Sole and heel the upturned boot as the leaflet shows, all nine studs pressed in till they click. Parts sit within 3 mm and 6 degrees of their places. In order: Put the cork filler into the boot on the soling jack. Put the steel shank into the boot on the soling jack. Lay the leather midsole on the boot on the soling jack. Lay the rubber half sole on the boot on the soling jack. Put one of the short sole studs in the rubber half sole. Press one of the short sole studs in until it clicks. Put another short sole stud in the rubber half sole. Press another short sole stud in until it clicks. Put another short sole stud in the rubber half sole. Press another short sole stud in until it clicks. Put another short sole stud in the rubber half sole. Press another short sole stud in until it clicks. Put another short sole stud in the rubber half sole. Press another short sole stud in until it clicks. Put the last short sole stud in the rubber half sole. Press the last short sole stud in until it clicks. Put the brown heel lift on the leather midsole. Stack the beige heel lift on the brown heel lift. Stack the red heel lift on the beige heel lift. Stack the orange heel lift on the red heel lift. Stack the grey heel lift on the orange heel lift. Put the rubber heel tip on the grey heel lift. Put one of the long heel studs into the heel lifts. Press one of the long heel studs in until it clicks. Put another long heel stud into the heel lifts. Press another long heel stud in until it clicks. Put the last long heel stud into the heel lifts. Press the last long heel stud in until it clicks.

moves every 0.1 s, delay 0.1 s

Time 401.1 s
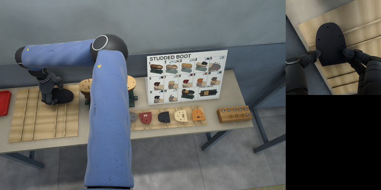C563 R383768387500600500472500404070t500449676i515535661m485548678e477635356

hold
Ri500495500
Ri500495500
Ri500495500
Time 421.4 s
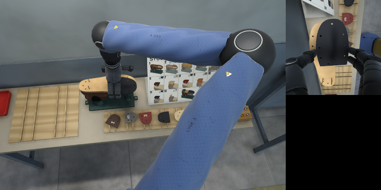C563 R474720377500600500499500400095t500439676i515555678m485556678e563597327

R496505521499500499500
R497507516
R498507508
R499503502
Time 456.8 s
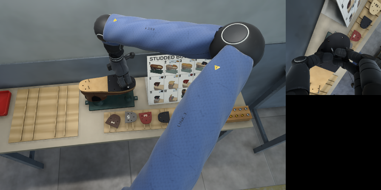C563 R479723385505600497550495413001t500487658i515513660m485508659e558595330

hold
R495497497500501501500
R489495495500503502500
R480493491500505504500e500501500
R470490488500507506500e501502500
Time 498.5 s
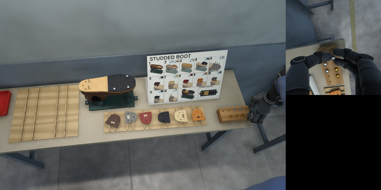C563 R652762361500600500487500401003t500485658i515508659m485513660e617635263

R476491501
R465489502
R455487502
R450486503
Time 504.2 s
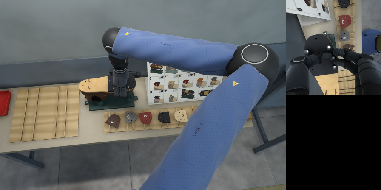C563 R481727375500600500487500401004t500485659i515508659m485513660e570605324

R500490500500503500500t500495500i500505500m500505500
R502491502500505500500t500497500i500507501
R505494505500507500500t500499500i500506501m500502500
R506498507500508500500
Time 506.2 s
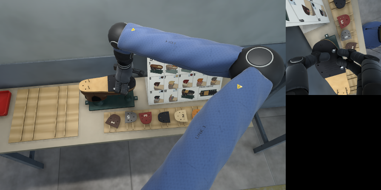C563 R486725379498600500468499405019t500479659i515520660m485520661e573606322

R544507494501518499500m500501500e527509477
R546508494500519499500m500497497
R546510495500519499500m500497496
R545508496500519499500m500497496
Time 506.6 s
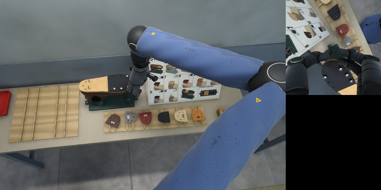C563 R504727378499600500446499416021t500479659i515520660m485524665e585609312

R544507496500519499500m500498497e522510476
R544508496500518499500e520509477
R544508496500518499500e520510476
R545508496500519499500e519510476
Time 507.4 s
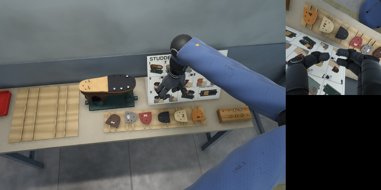C563 R542736376500600500410500457019t500479659i515520660m485520660e603618291

R545508496500519500500e514509478
R545508496500519499500e512507480
R545508496500519499500e509507484
R545508495500519499500e510509482
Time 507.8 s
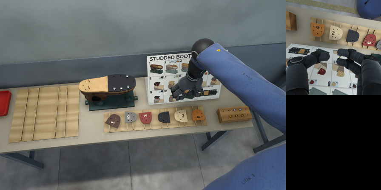C563 R562739375499600500401499483019t500479659i515520660m485520660e609622282

R544507495501519499500e509508483
R545508495500519499500
R545507496500519499500
R544507497500518499500
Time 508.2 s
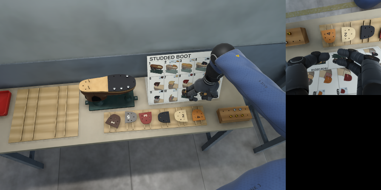C563 R581744373499600499401499511019t500479659i515520660m485520660e613625274

R544508496501518499500
R545508495501519499500
R545507495500519499500e501503497
R545507496500519499500e500502500
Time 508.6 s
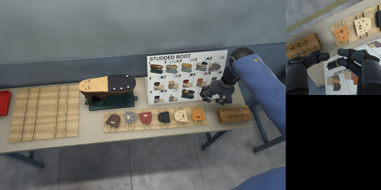C563 R600748372499600500407499538019t500479659i515520660m485520660e615628269

R544507497501518499500e500504500
R544508495500519499500e500505502
R545507495500519499500e499504505
R545508495500519499500
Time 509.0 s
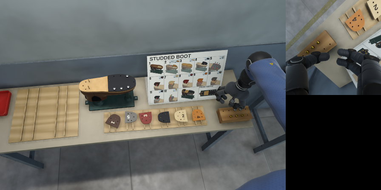C563 R620752371499600499422500562019t500479659i515520660m485520660e616629268

R544509496501518499500
R538513496501516499500
R530516496500513499500
R517515498500508499500
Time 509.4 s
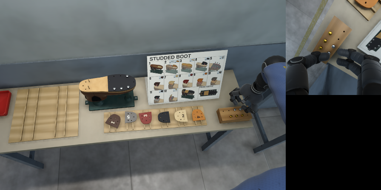C563 R638757370499600500440500580019t500479659i515520660m485520660e615631270

R505511499
R500505499
R499500498
hold
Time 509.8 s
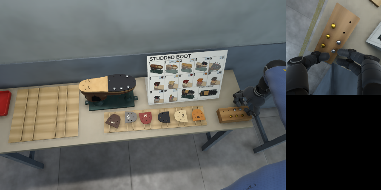C563 R643763370499600499446500584019t500479659i515520660m485520660e614633272

hold
hold
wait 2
R499497499
hold
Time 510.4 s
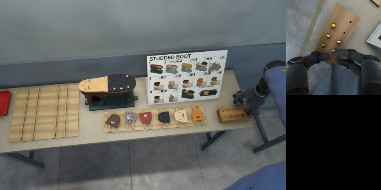C563 R643763370500600499446500584019t500479659i515520660m485520660e614633272

hold
hold
R498502499
R498507499501500499500
R499509499
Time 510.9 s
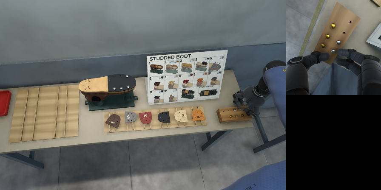C563 R643764370500600500446500584019t500479659i515520660m485520660e614634272

R499508498
R499504499
hold
hold
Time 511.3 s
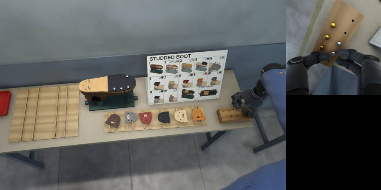C563 R643767370500600500446500584019t500479659i515520660m485520660e613635273

hold
Rt500504500i500495500m500495500
hold
Rt500504500m500495500
Rt500504500i500495500m500495500
Ri500495500m500495500
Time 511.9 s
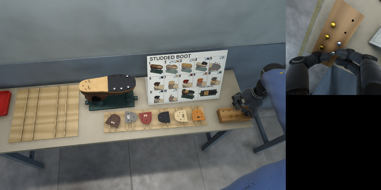C563 R643767370500600500446500584011t500482658i515516660m485516660e614635273

Rt500503500m500495500
Rt500499500i500501500m500495500
Ri500499500m500498500
Rt500501499i500498499m500500499
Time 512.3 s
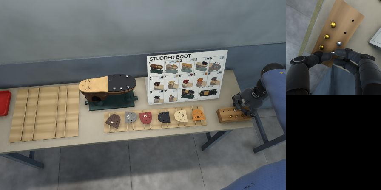C563 R643767370500600500446500584005t500484659i515513660m485510660e614635273

Rt500503499i500497499m500500499
R499497499
R499495499i500497499m500499499
R499491499t500503499
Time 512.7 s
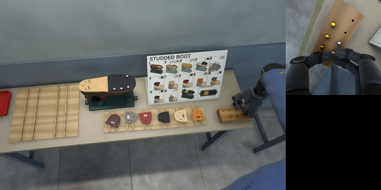C563 R643767370500600500446500584004t500484659i515513660m485509659e614635273

R499487498
R498486498t500503498i500496498m500499500
R498488499
R498491500
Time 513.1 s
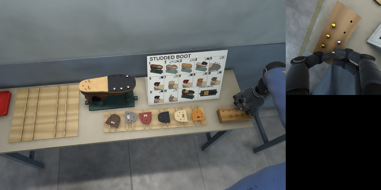C563 R643763370501600500446500584004t500485659i515513660m485509659e614634271

hold
hold
hold
R494496499
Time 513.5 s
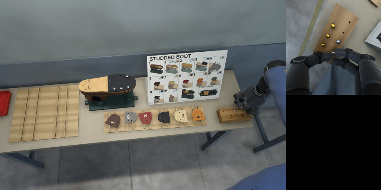C563 R643761370500600500446500584003t500485659i515513660m485508659e614633271

R487494500
R476490503500501500500
R466486505
R456482507500501500500
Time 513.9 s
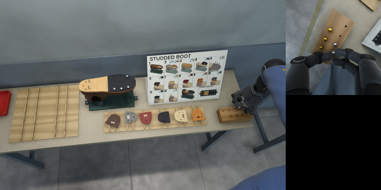C563 R636759371501600500447500585003t500485659i515513660m485508659e615633269

R451481507500502500500
R448480507
R447480507499502501500
R448480508
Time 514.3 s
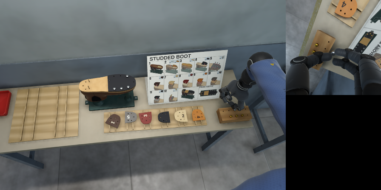C563 R618753374501600501448500586003t500485659i515513660m485508659e615632269

R447480509500502501500
R447480508
R447480508500501501500
R447480508499501501500e490489521
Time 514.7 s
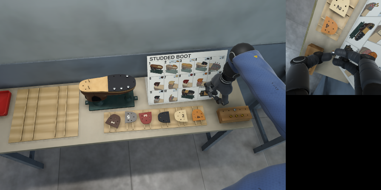C563 R596745377501600501451500587003t500485659i515513660m485508659e614630273

R448480508499502501500e488489524
R447479509e488488523
R447480507500502501500e485485526
R447479508e485484525
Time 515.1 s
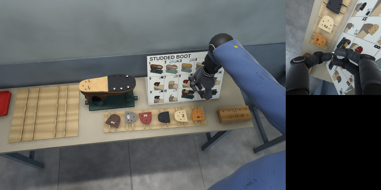C563 R574737381501600500453500588003t500485659i515513660m485508659e609626281

R446479508500501501500e482482528
R446481507499502500500e480480529
R447480508e479482529
R447482508500501501500e479485527
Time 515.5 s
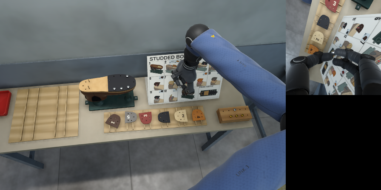C563 R549728385501600500455500589003t500485659i515513660m485508659e600615295

R446483508500501501500e476480528
R446484508500502501500e473480530
R445485508e472485530
R446488507500502500500e472490529
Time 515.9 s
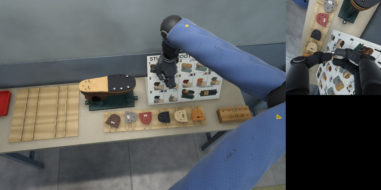C563 R530722388501600500457500590003t500485659i515513660m485508659e592608304

R445489508e470493530
R445490508500501501500e467487529
R444491508500502501500e464481528
R444491508e463486528
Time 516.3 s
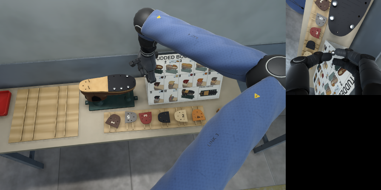C563 R507719391501600500459500591003t500485659i515513660m485508659e579603316

R446494508500501501500e464494527
R453501507500501501500
R462507505
R478511502500501500500
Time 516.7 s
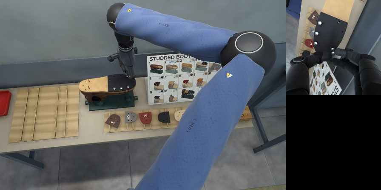C563 R484717395501600500461501592003t500485659i515513660m485508659e563598327

R491510500
hold
R499501498501500501500
R499498499
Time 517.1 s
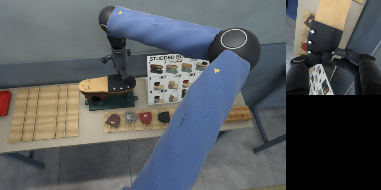C563 R479722396501600499462501592003t500485659i515513660m485508659e559601331

hold
hold
R499501499
R499504498
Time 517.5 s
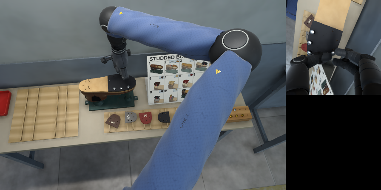C563 R479722396500600500462500592003t500485659i515513660m485508659e559601331

R500507498
R500507498
R499507499
R499506499e497503503
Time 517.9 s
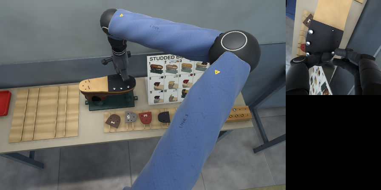C563 R479725396500600500462500592003t500485659i515513660m485508659e559603331

R499503499
hold
hold
hold
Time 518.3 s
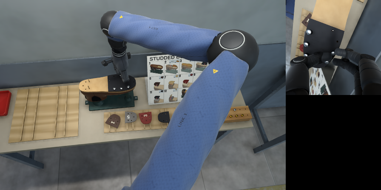C563 R479727396500600500462500592003t500485659i515513660m485508659e559603332

Rt500501499i500498499
R499498499t500499500i500499500
R499495499t500498500i500502500m500502500
R500491498t500497500i500503500m500503500
R501490497t500496500i500505500m500505500
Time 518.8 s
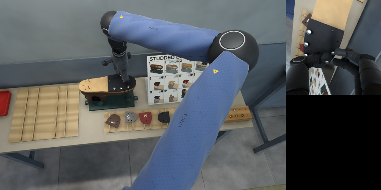C563 R479726396500600500462500592004t500484659i515513660m485508659e559603332

R502491495m500507501
R505494492t500499500m500506501
R507497490m500505501
R505501492
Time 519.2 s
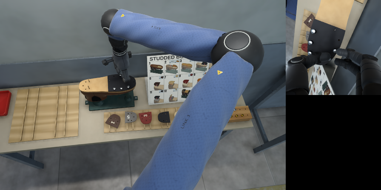C563 R480723394500600500462500592013t500480659i515517661m485515659e561601330

R502503495
R501506497
R500507498
R500510498
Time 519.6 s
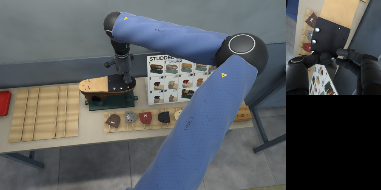C563 R482725392500600500462500592014t500481659i515517660m485517660e563602329

R500512498
R500511497
Ri500502505
R501509496i500503507
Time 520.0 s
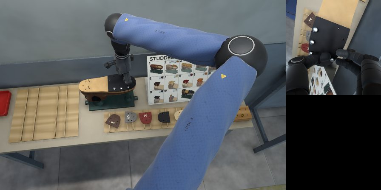C563 R482726393499600501462499592014t500481659i515516655m485517660e564604329

Ri500503508
R501508496t500498500i500506509m500503500
R502504496i500507509
R505499495499499498500t500498500i500509510e498496500
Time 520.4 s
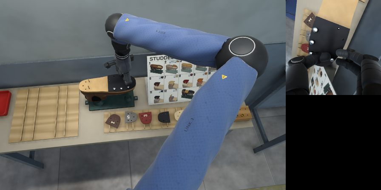C563 R482726393499600501462498592015t500480659i515516656m485519660e564604329

R517495494499496498500i500509509m500501500
R531492493499493498500i500508507
R544495492499491499500
R551499490500489499500i500497497e531501475
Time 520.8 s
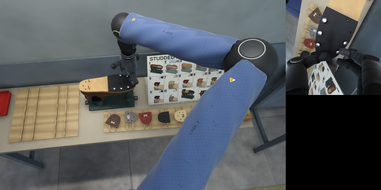C563 R491723391500600501455499589023t500479659i515529667m485520660e568602325

R555504488500488499500i500489495e532504473
R554505489500487499500i500492494e530505473
R553509490499487499500e528508474
R553510491500487499500e527510474
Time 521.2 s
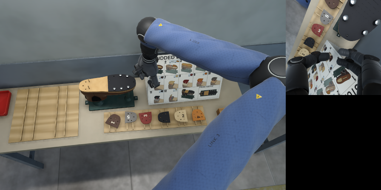C563 R514726387500600500440500580020t500479659i515522662m485520660e582603313

R552512490500488499500e526512474
R553512490500488499500e525513474
R553512490500488500500e523512474
R553512490500488500500e521509474
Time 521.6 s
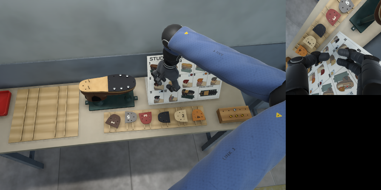C563 R537731384500600500426500568020t500479659i515521661m485520660e594607301

R552512490500488499500e520518476
R551511490500487499500e520525476
R553513490500487499500e519521475
R553512490501488499500e515512477
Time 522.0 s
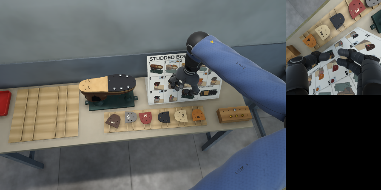C563 R559737381499600499415500553020t500479659i515521661m485520660e603614290

R552511491501488499500e513511479
R552511490500488499500e512519481
R553512490500488499500
R553513490500488499500
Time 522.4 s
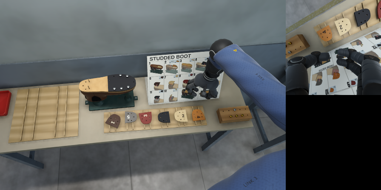C563 R582743377500600500407500536020t500479659i515521661m485520660e610620279

R552512490500488499500
R551511490500488499500
R552511490501488499500
R553512490501487499500
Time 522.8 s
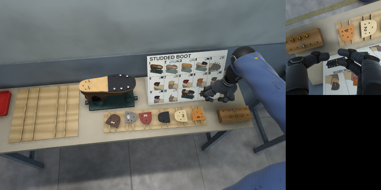C563 R604749374499600499402500519020t500479659i515521661m485520660e613625272

R553513489500487499500
R550513491500488499500
R542515493501490499500e500512503
R533517494501493499500e498515505
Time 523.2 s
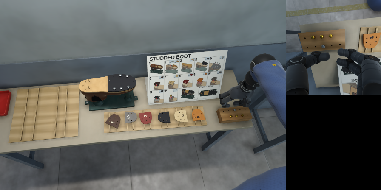C563 R628756371499600500400499499020t500479659i515521661m485520660e615629269

R519517495500496499500
R506512498
R499505499
R498500498501500499500
